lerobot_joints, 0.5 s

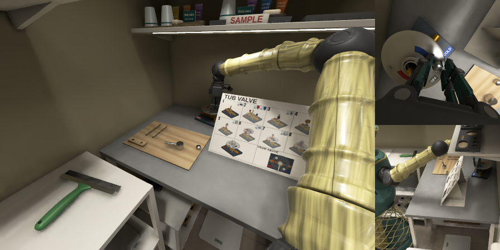R joints 150 47 12 82 130 74 140, 749 -616 121, 0 -1 -100, -66 75 -1, 28. Torso joints 463. Base. Head -30 31. Camera 128 -47 495, 74 -43 -52, -51 -86 0
{"j1.pos": 149.9, "j2.pos": 47.5, "j3.pos": 11.7, "j4.pos": 81.7, "j5.pos": 130.5, "j6.pos": 74.1, "j7.pos": 140.2, "grip.pos": 25, "t1.pos": 463.1, "forward.pos": 0.0, "left.pos": 0.0, "turn_left.pos": 0.0, "pan.pos": -30.4, "tilt.pos": 31.0}

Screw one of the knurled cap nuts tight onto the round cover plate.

{"j1.pos": 148.3, "j2.pos": 51.6, "j3.pos": 18.3, "j4.pos": 81.4, "j5.pos": 125.2, "j6.pos": 78.2, "j7.pos": 104.4, "grip.pos": 25, "t1.pos": 463.1, "forward.pos": 0.0, "left.pos": 0.0, "turn_left.pos": 0.0, "pan.pos": -30.4, "tilt.pos": 31.0}
